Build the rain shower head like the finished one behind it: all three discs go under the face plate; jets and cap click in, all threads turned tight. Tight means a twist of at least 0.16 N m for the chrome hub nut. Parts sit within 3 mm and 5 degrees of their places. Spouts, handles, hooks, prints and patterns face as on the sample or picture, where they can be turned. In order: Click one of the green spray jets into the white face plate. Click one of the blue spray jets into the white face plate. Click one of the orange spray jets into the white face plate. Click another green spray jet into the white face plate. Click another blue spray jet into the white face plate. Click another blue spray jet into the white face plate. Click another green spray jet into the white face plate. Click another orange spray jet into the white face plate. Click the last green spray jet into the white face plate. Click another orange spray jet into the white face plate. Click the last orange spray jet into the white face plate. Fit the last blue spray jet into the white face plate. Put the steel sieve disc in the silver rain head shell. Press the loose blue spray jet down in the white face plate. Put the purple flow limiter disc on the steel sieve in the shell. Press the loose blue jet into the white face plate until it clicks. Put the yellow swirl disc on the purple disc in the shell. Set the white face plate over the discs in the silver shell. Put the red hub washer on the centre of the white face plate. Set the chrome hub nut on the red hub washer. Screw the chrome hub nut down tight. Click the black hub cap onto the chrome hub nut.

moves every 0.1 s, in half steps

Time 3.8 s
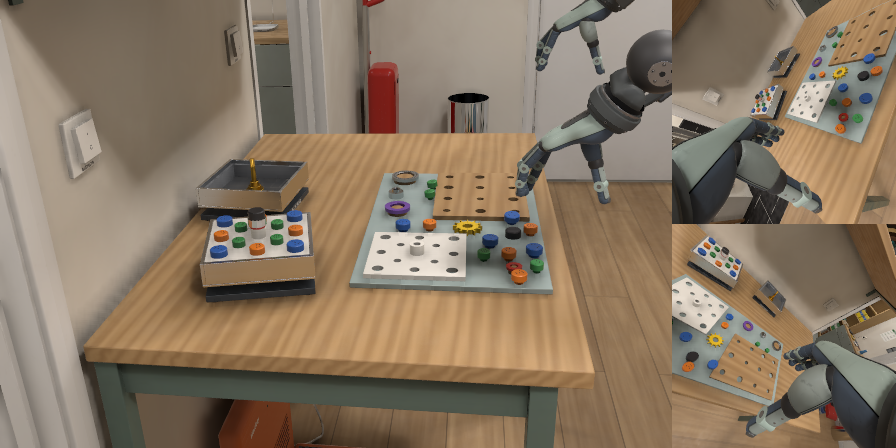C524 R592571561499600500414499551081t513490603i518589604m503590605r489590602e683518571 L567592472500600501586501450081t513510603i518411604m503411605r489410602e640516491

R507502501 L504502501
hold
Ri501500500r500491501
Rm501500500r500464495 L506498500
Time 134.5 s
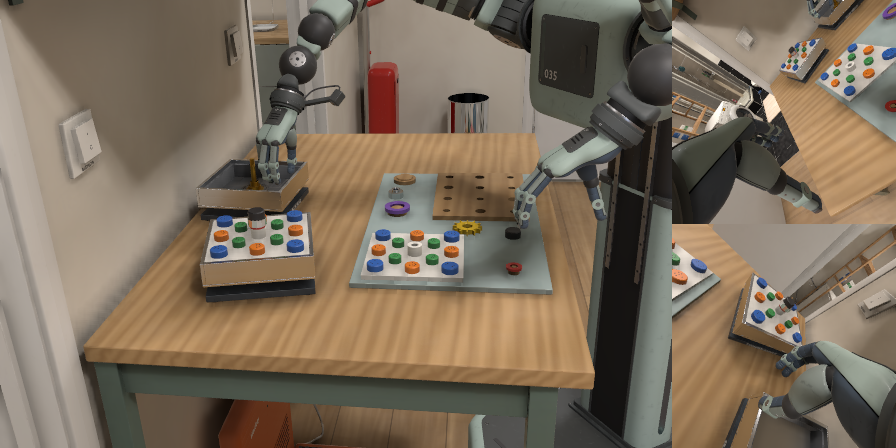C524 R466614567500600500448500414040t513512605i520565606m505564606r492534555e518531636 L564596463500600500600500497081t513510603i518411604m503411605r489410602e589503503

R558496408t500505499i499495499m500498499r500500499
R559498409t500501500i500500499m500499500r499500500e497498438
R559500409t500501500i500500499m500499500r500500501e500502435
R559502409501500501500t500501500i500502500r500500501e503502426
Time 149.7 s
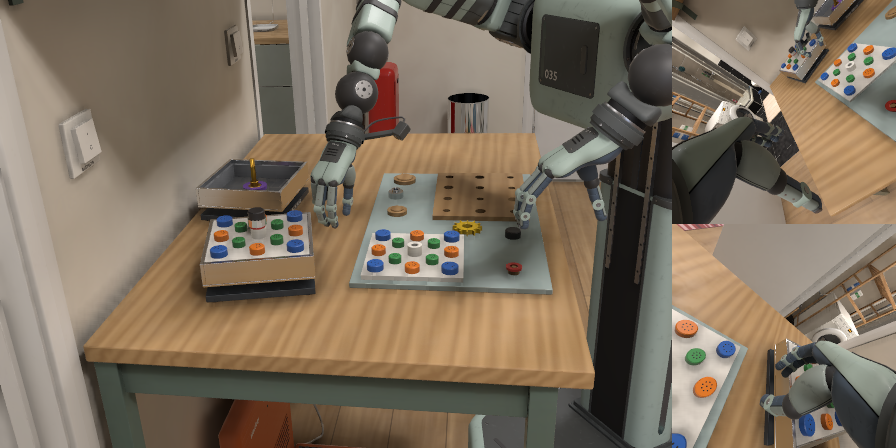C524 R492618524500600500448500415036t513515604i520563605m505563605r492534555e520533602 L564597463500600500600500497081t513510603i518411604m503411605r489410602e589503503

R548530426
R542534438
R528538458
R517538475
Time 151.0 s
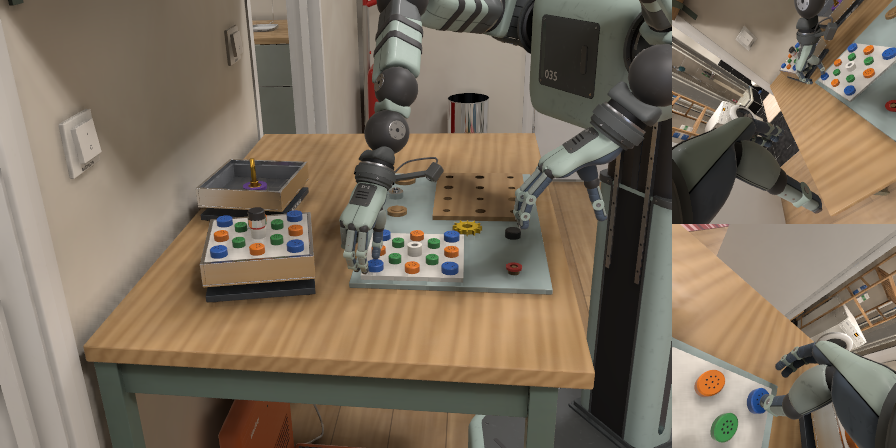C524 R502630506500600500448500415036t513515604i520563605m505563605r492534555e525542586 L564597463500600500600500497081t513510603i518411604m503411605r489410602e589503503

hold
R501498504
hold
R500502503
R500506503
R503512503
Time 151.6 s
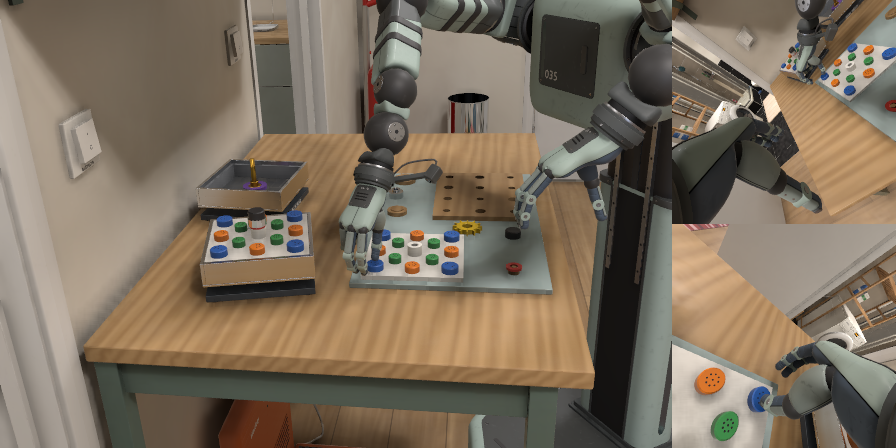C524 R502631506500600500448500415036t513515604i520563605m505563605r492534555e525543586 L564596463500600500600500497081t513510603i518411604m503411605r489410602e589503503

R503518503
R503526503
R503536506
R503538506t501502500
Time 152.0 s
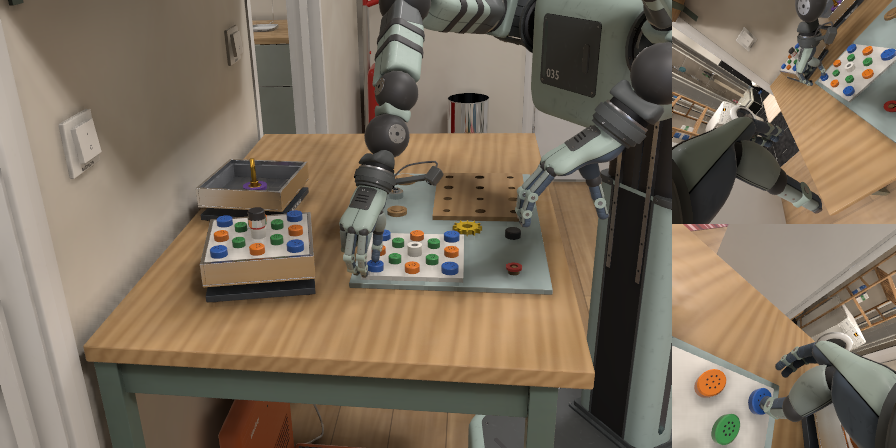C524 R502631506500600500448500415037t511514604i520563605m505563605r492534555e525544585 L565596463499600500600501497081t513510603i518411604m503411605r489410602e589503503

R501538507t502503501
Rt502503501
hold
Rt502504501
R504526507t502505501
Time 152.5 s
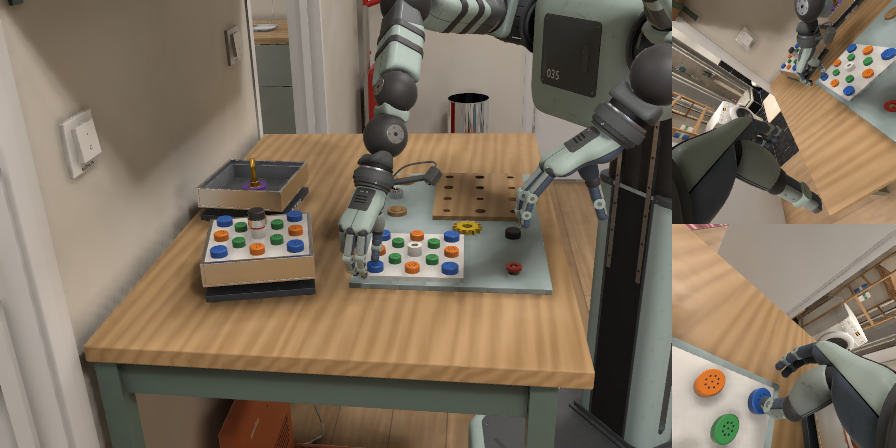C524 R502631506500600501448501415037t512513604i520563605m505563605r492534555e525545584 L565596463499600500600501497081t513510603i518411604m503411605r489410602e588504502

R504506507
R511494514497496500500
R525488525496490501500t502503501
R542486540496482501500t501497501i500504500m500504500
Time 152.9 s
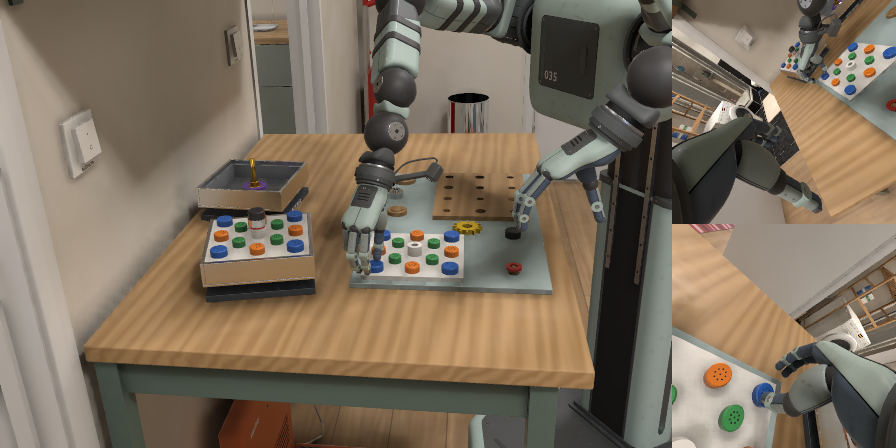C524 R504631508501600501451501413033t514518605i520563605m505563605r492534555e524541587 L564597462500600500600500497081t513510603i518411604m503411605r489410602e589504503

R558486552497476503500t499491500i500507500m500507500e480476548
R568492562499474501500t499488499i500510500m500510500e482476552
R569496566500474500500t499487499i500510500m500510500e487474550
R574498568501474499500e490478547
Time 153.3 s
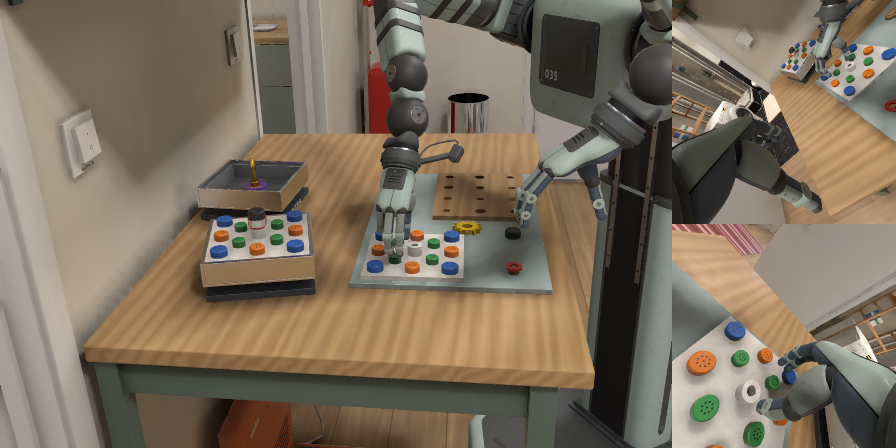C524 R518629521499600500468500405054t513507605i520573606m505573605r492534555e521535598 L564596463500600500600500497081t513510603i518411604m503411605r489410602e589503503

R576500568500474497500
R576500571499472499500
R576500571500472500500
R572502566500474500500
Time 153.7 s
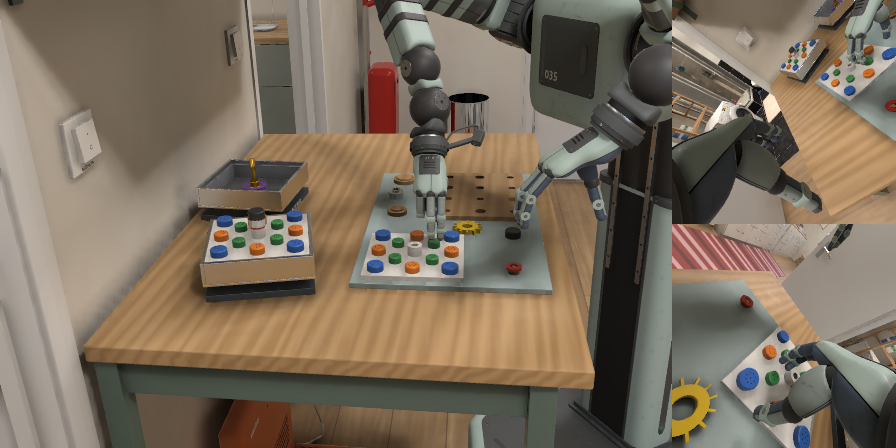C524 R533629533500600499486499401062t513502604i520576605m505576605r492534555e519531608 L564596463500600500600500497081t513510603i518411604m503411605r489410602e589503503

R565506559501474499500
R552508549501476499500
R542510540500480500500
R530510527500486500500
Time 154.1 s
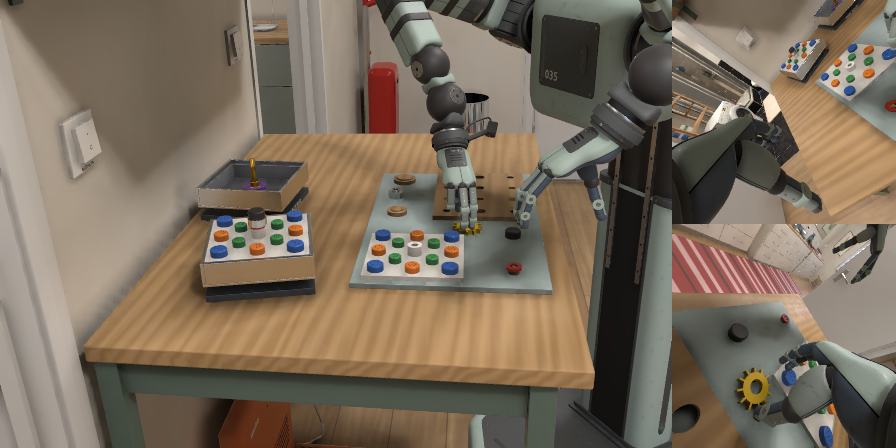C524 R547630546500600500506500400062t513502604i520576605m505576605r492534555e518532613 L564596463500600500600500497081t513510603i518411604m503411605r489410602e589504503

R513508513
R503506503
hold
R501500501
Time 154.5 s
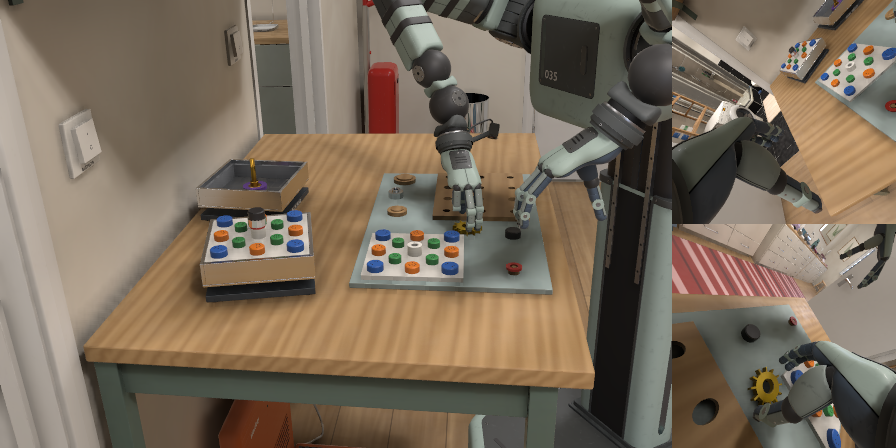C524 R548632547500600500508500400062t513502604i520576605m505576605r492534555e518533613 L564596463500600500600500497081t513510603i518411604m503411605r489410602e589504503

hold
hold
R501510501
R501522501t500503500i500499500m500498500
R500520500t500506500i500495500m500495500
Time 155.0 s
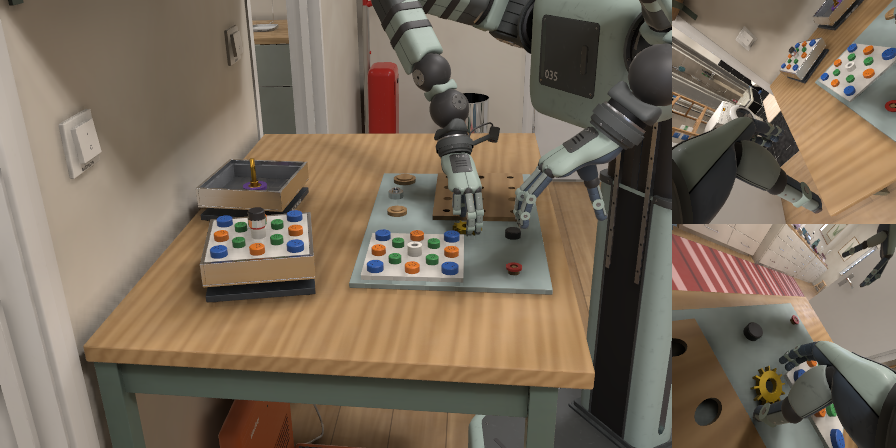C524 R548634547500600500508500400061t513502604i520576605m505576605r492534555e517535612 L564596463500600500600500497081t513510603i518411604m503411605r489410602e589504503

R500510500t500509500i500492500m500492500
Rt500511500i500490500m500490500
Rt500501500i500499500m500499500
Rt500505500i500498500m500498500
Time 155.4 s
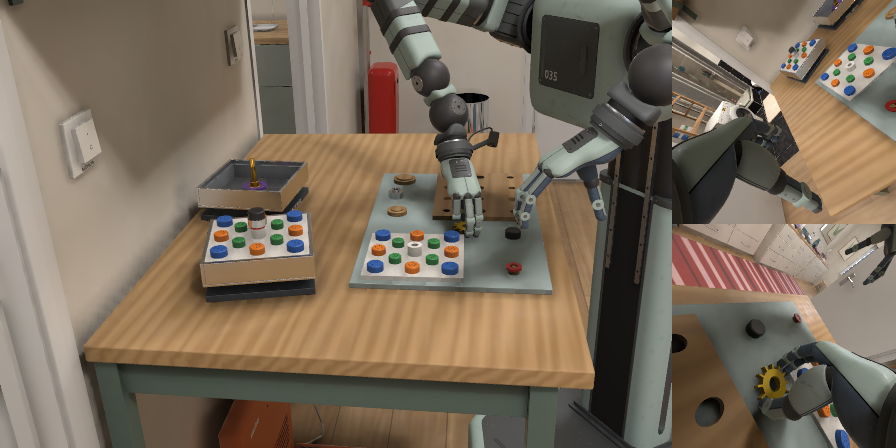C524 R548636547500600500508500400046t513510605i520569606m505569606r492534555e517536612 L564596463500600500600500497081t513510603i518411604m503411605r489410602e589504503

Rt501509499i499497500m500496499r500500498
Rt501514498i499493499m500493498
Rr500500497
Rt500512498i500493499m500493499
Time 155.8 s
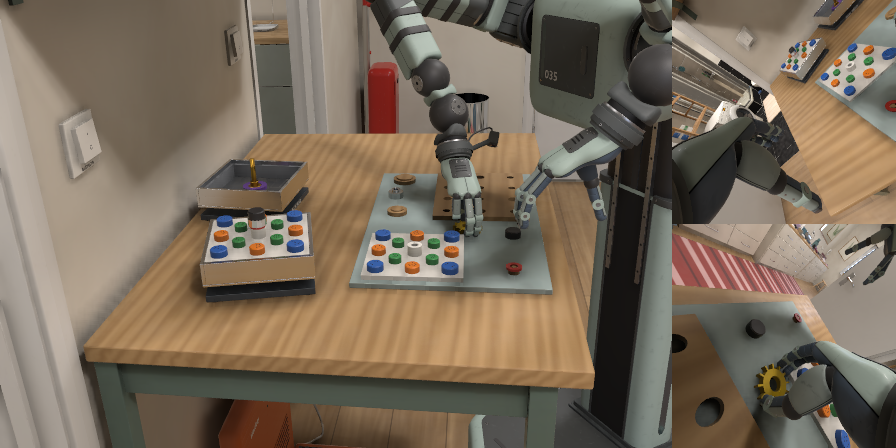C524 R548636547500600500508500400040t513514604i520567605m505567605r492534552e517536612 L564596463500600500600500497081t513510603i518411604m503411605r489410602e589504503

R501498504r500500498
R500488503500502500500r500500498
R496476504500508500500t501512498r500500498e503486511
R483466511500512500500
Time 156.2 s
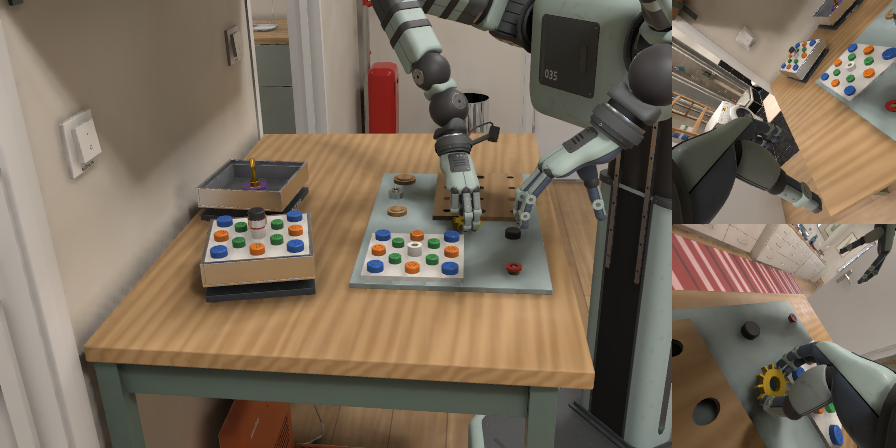C524 R547632548500600500505500400040t513514604i520566605m505566605r492534550e517534613 L564596463500600500600500497081t513510603i518411604m503411605r489410602e589503503

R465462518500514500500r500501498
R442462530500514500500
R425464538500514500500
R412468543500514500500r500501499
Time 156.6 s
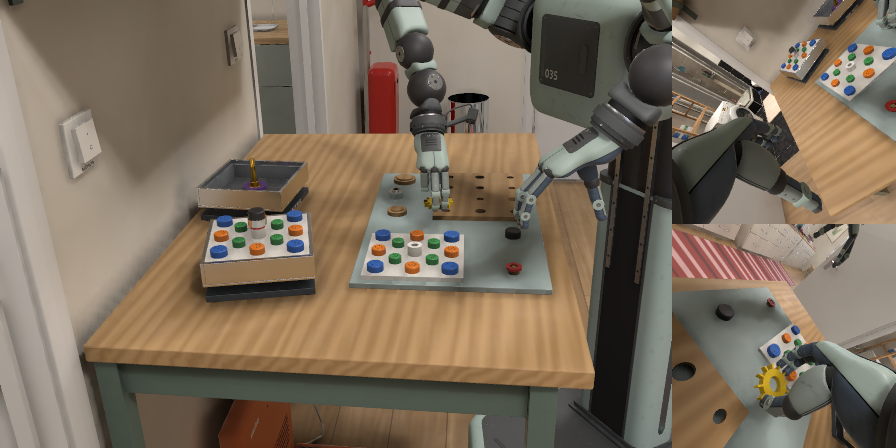C524 R536625553500600500495500400039t513514604i520566605m505566605r492535549e519528626 L564596463500600500600500497081t513510603i518411604m503411605r489410602e589503503

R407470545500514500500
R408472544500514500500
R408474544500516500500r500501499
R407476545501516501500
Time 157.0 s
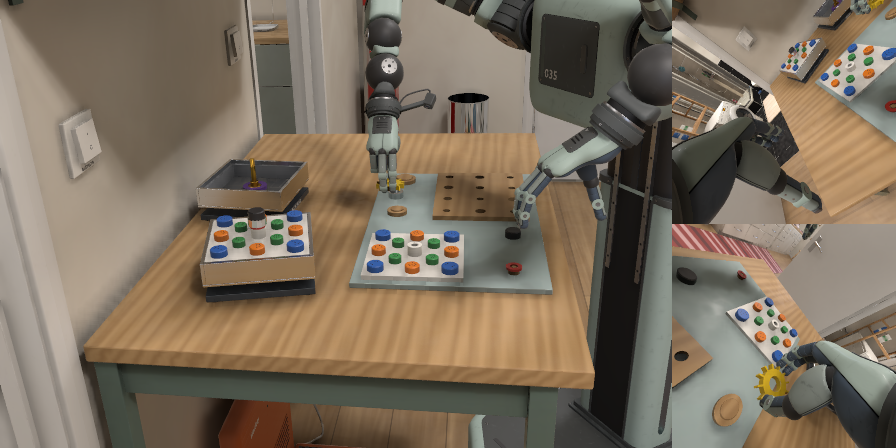C524 R512619564501600500482500402039t513515604i520566605m505566605r492536547e522526642 L564596463500600500600500497081t513510603i518411604m503411605r489410602e589503503

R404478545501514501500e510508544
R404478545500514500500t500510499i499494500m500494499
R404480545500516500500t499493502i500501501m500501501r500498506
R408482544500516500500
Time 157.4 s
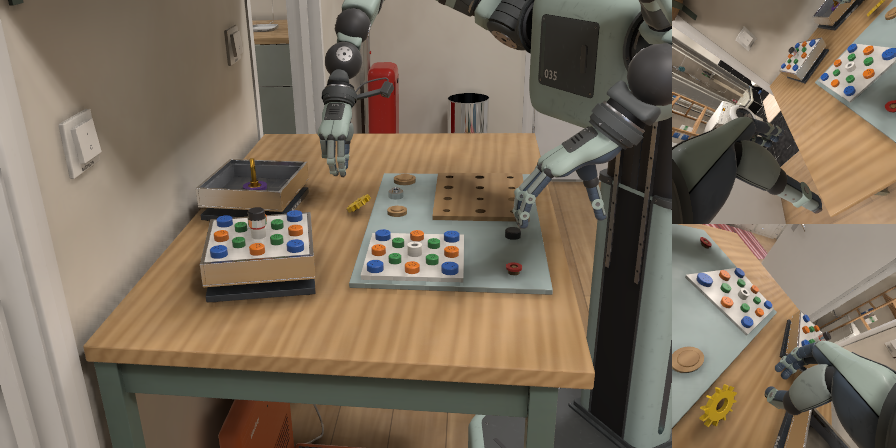C524 R491614574501600500471500404026t513522604i520561605m505560605r492535550e524527650 L564596463500600500600500497081t513510603i518411604m503411605r489410602e589503503

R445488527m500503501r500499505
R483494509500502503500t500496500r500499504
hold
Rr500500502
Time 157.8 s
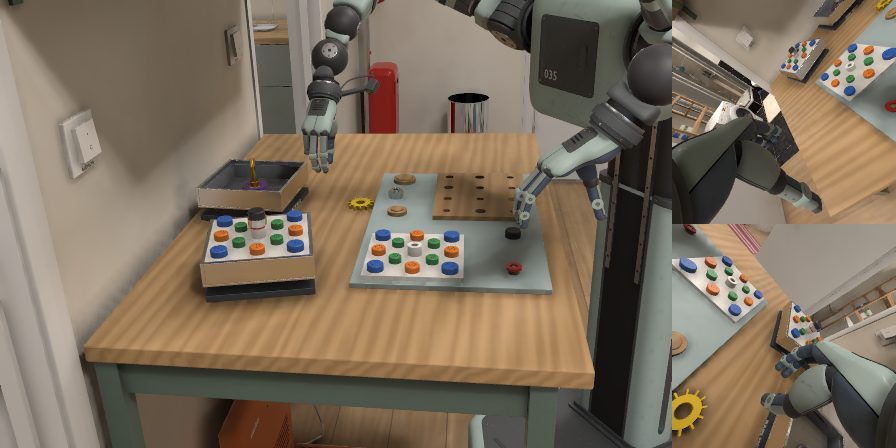C524 R486613576500600500469500405033t513516604i520562606m505562605r492533555e524528651 L564596463500600500600500497081t513510603i518411604m503411605r489410602e589503503

R503498500
hold
R501500501
R511506508
R525516517500502500500i500501500
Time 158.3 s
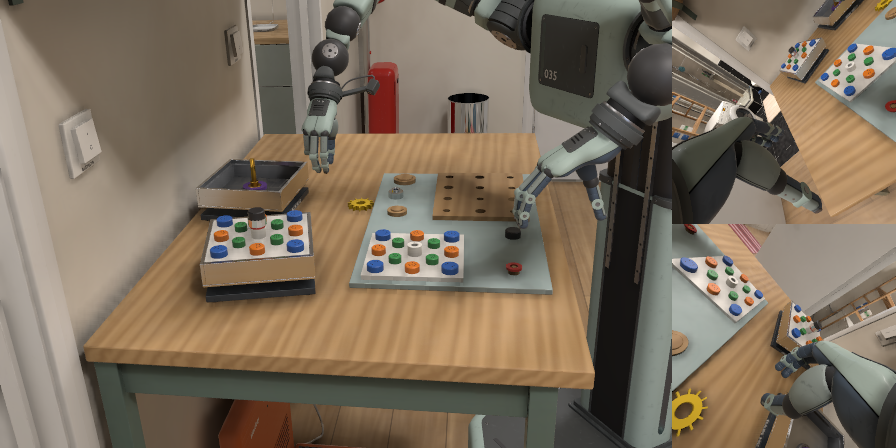C524 R487614577500600500469500405033t513516604i520562606m505562605r492534556e525528652 L564596463500600500600500497081t513510603i518411604m503411605r489410602e589503503

R538532524500504500500t500496500i500504500m500504500
R547548530500504500500t500492500i500508500m500508500
R547556532500504500500t500490500i500510500m500510500
R542556528500506500500t500489500i500511500m500510500
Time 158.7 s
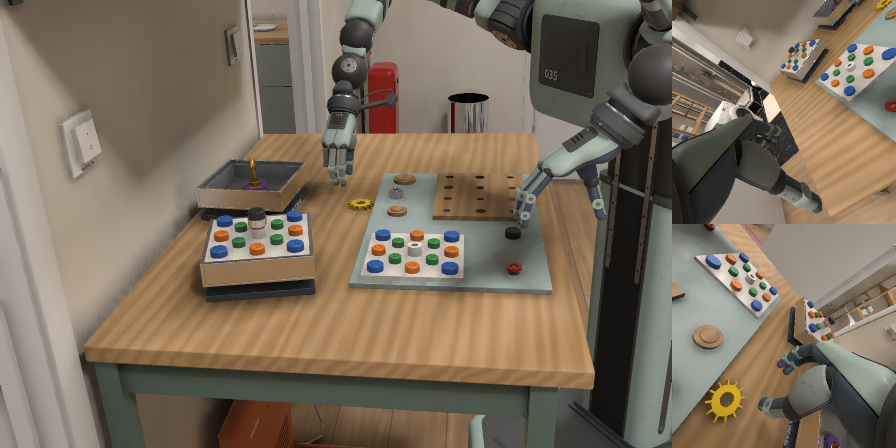C524 R494622582500600500467500406044t513511604i520568606m505568605r492534556e525532658 L564596463500600500600500497081t513510603i518411604m503411605r489410602e589503503

R537552523i500507500m500507500
R528544517500504500500
R518530510
R507516504
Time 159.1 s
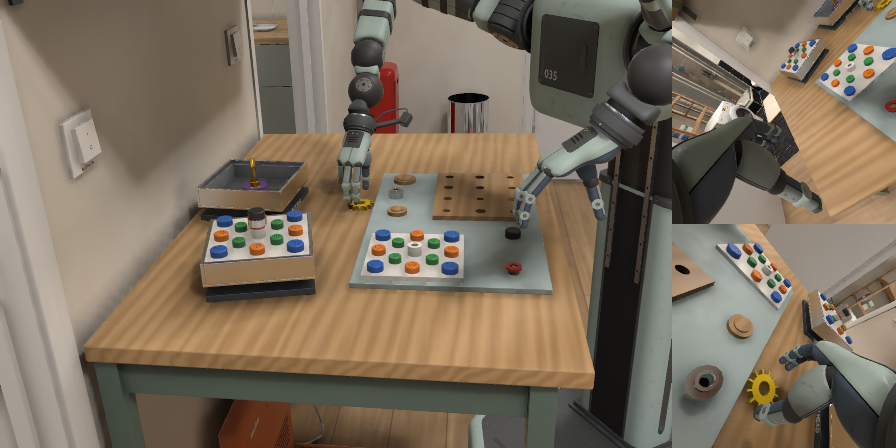C524 R501633587500600500463500407061t512502604i520576606m505576605r492534556e525537660 L564596463500600500600500497081t513510603i518411604m503411605r489410602e589503503

hold
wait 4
R503500500
hold
hold
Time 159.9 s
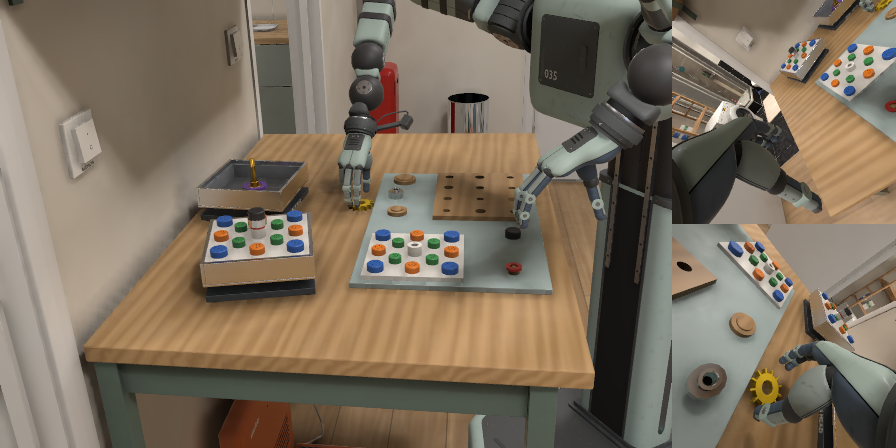C524 R501634587500600500463500407062t512502604i520576606m505576605r492534556e524538660 L564596463500600500600500497081t513510603i518411604m503411605r489410602e589503503

R503512500
R504522501500502500500t500502500m500498500
R501518501t500506500i500496500m500495500
R501510501t500509500i500493500m500492500
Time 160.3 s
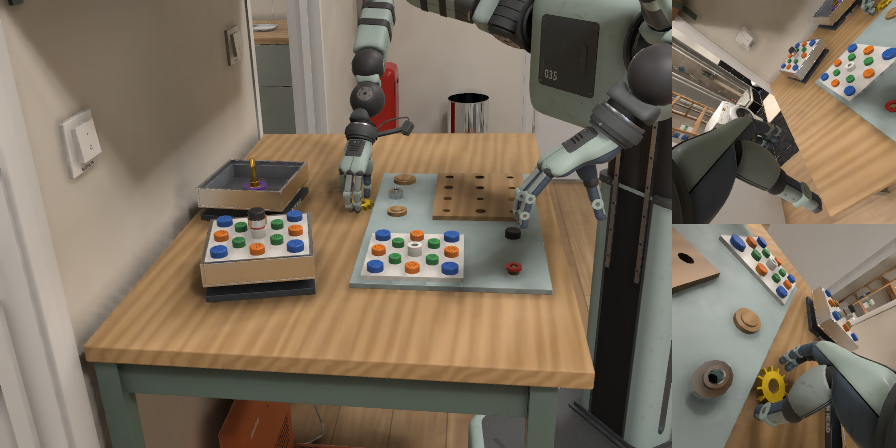C524 R502638587500600500463500407058t513504604i520576606m505574605r492534556e523540659 L564596463500600500600500497081t513510603i518411604m503411605r489410602e589503503

R503504500t500511500i500490500m500490500
Rt500505500i500490500m500495500
Rt500504500i500496500m500499500
Ri500501500m500501500
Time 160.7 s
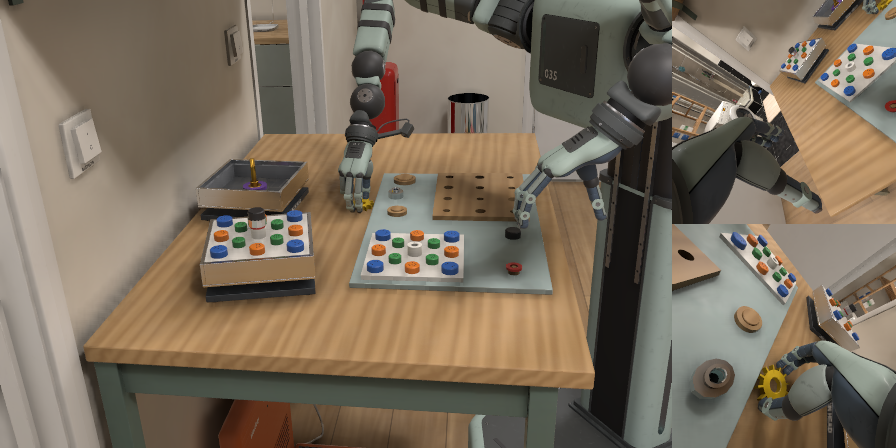C524 R502638587500600500463500407044t512511605i520567606m505568605r492534556e523540659 L564596463500600500600500497081t513510603i518411604m503411605r489410602e589503503

Rt500504500
Rt500504500
Rt500502500i500498500m500498500
R501498501t501506499i500495499m500496499r500500499
R501488501500502500500t501511498i499493499m500493499r500500497
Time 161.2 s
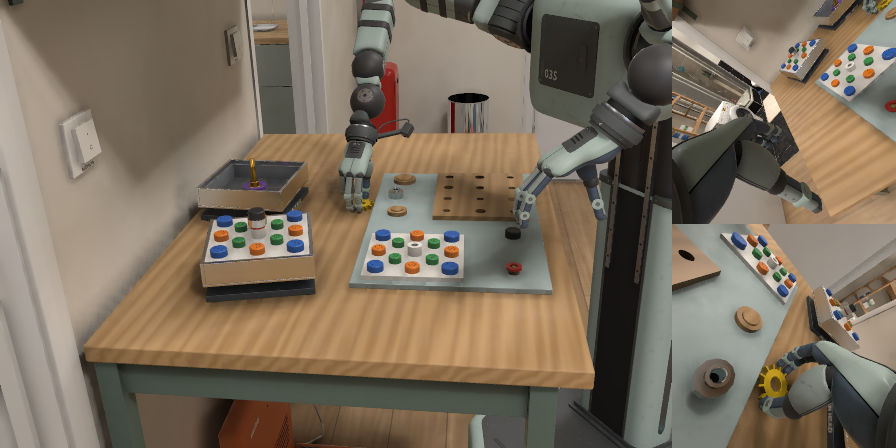C524 R502638587500600500463500407042t512513605i520567606m505568605r492534555e523540659 L564596463500600500600500497081t513510603i518411604m503411605r489410602e589503503

R499476501t501513498i499493499
R486466503500504500500t501513498i499493499m500493499e510486510
R470458504500506500500i500492499r500500498
R449450506500506500500t501511498i500493499m500493499r500500498
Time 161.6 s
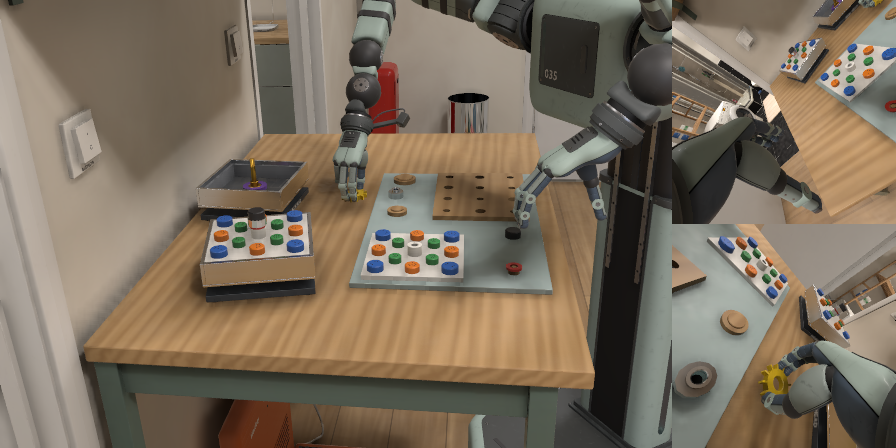C524 R499633587500600500460500408033t513518604i519563605m505564605r492534553e525537661 L564596463500600500600500497081t513510603i518411604m503411605r489410602e589503503

R434446507500506500500t500510498i500494499r500500498
R421448509500506500500
R414450510501506501500t500511498m499493498r500500498
R412452511501506501500
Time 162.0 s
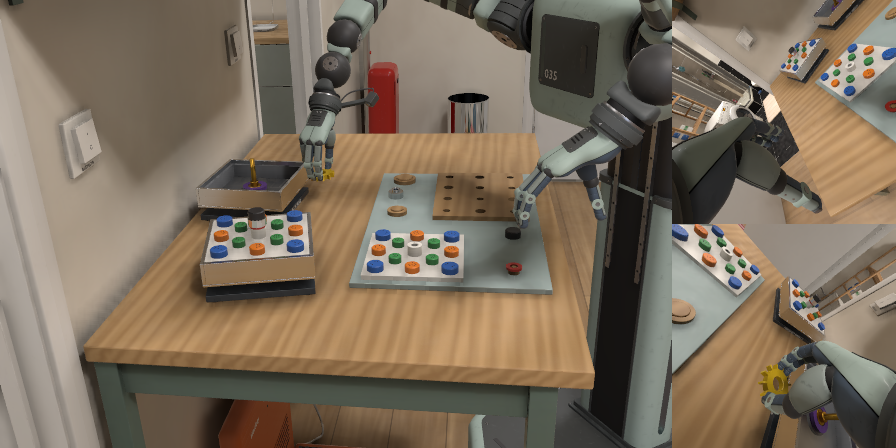C524 R481621589500600500456500410032t513518604i519562605m506563605r492534550e526532658 L564596463500600500600500497081t513510603i518411604m503411605r489410602e589503503

R412454511500506500500t501510499i500495500m499494499r500501498
R414456510500506500500t501508499i500496500m499495499r500501498
R417462510500506500500t501507499i500497500m499496499
R425470510501506501500t500505499i501498500m500497500r500501499
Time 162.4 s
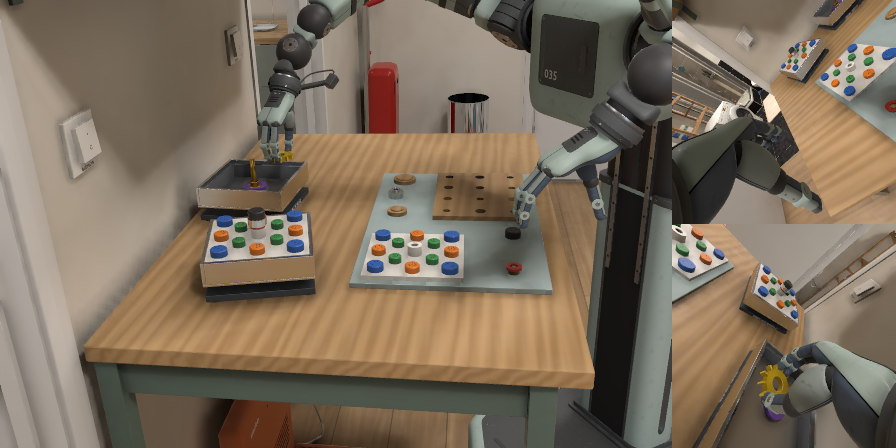C524 R462612592501600500452500412033t513517604i519562605m505563605r492535548e523531652 L564596463500600500600500497081t513510603i518411604m503411605r489410602e589503503

R435478509500506503500t500504500i501499500m500498500r500501501
R449488506499506501500t500503500r500500502
R465498504t500502500r500499503
R482506504i500499500m499499500r500499503
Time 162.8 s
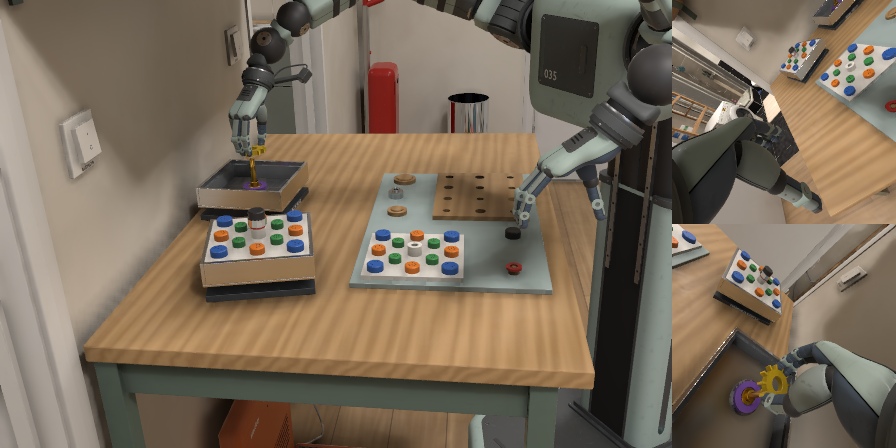C524 R450609593500600500449500414034t513517605i520562605m506563606r492535549e520533646 L564596463500600500600500497081t513510603i518411604m503411605r489410602e589503503

R496510501
R503508500t500501500r500500502
R503504500
R503502500r500499502
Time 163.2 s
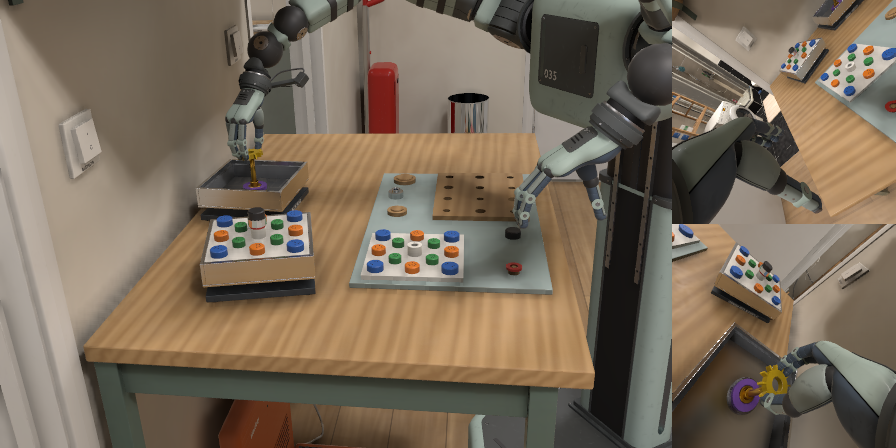C524 R449611593500600500449500414034t513516605i519563606m505564606r492535552e519535645 L564596463500600500600500497081t513510603i518411604m503411605r489410602e589503503

Ri501500500
R503500500
hold
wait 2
R504500504
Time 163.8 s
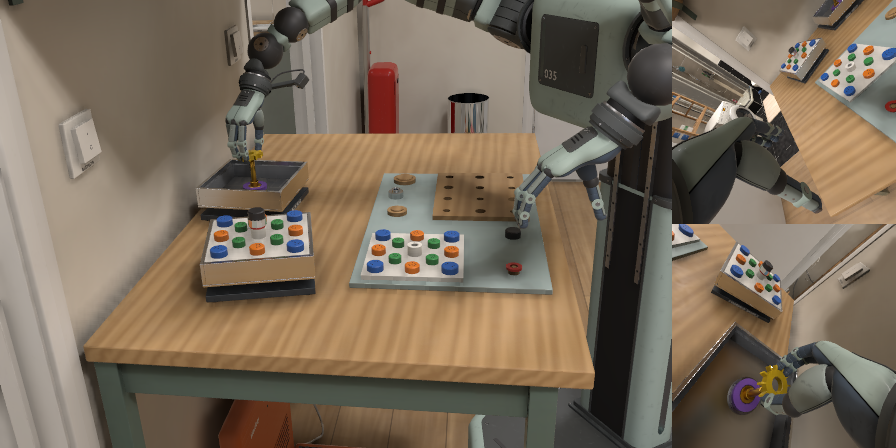C524 R449611593500600500449500414035t513516605i520563606m505563606r492534553e519535645 L564596463500600500600500497081t513510603i518411604m503411605r489410602e589503503

R507508504
R506532503
R504552501
R503552500
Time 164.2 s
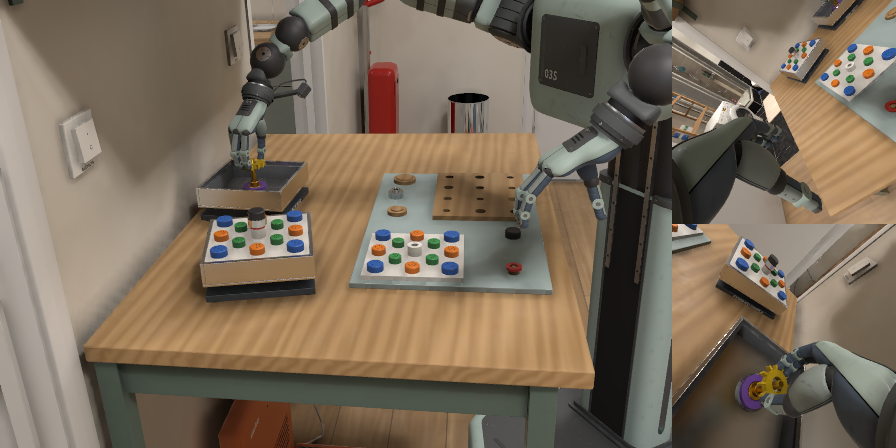C524 R450618594500600500449500414035t513516605i520563606m505563606r492534553e518538645 L564596463500600500600500497081t513510603i518411604m503411605r489410602e589503503

R503540500
R503526500
R503518500
R503512500
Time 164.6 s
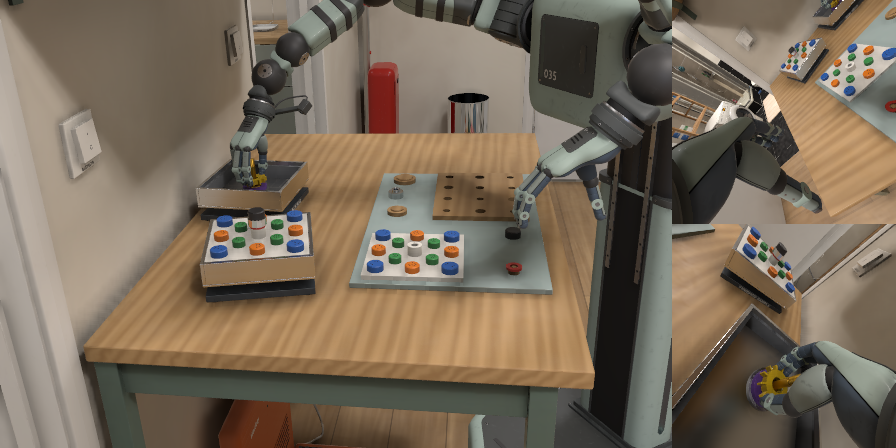C524 R450625594500600500449500414035t513516605i520563606m505563606r492534553e516542644 L564596463500600500600500497081t513510603i518411604m503411605r489410602e589503503

R503508500t500501500
R501502499
R503500500t500499500m500501500
Ri500501500
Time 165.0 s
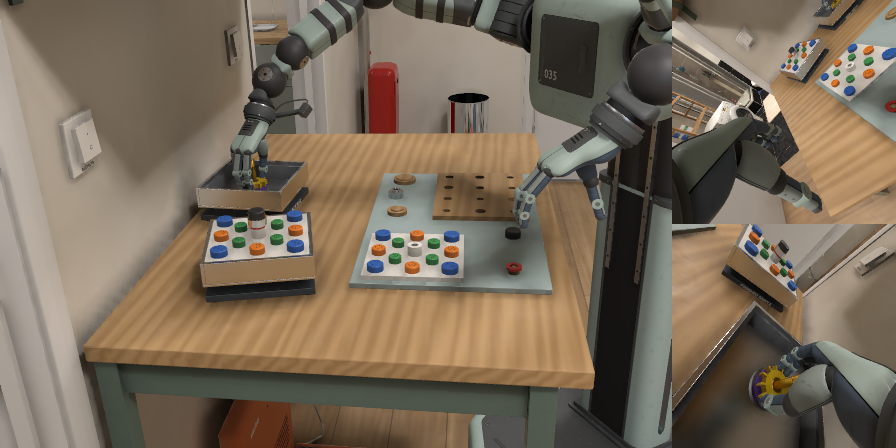C524 R450626594500600500449500414035t513515605i520563606m505563605r492534553e516543644 L564596463500600500600500497081t513510603i518411604m503411605r489410602e589503503

Rt500499500i500502500m500502500
Rt500498500m500502500
Rt500496500i500504500m500504500
Rt500492500i500506500m500508500r500500501
Rt500488499i500509500m500509500
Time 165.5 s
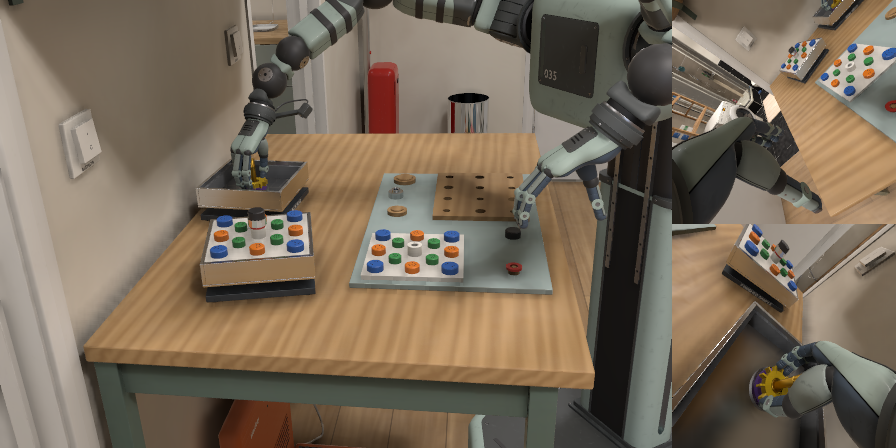C524 R450626594500600500449500414041t513513605i520566606m505567606r492534554e516543644 L564596463500600500600500497081t513510603i518411604m503411605r489410602e589503503

Rt500487499i500507500r500500501
Rt500493499r500500501
Rt500499500
Rt500503500
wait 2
